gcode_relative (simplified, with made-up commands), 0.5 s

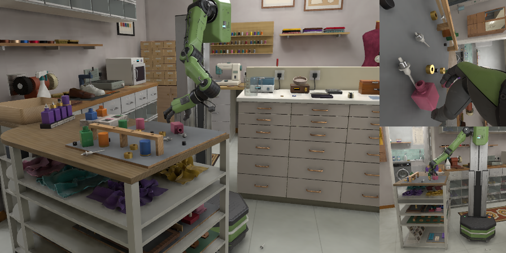R 229 -559 955, -61 37 -71, -54 -84 3, 62, tips 15 8 124, 24 85 125, 6 85 125, -10 40 66. Base. Camera 1158 -1619 1260, -61 76 -24, 78 62 -2

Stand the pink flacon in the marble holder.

G91 G1 X6.1 Y-3.0 Z-30.9 A-2.3 B-4.6 C1.5 S62.4
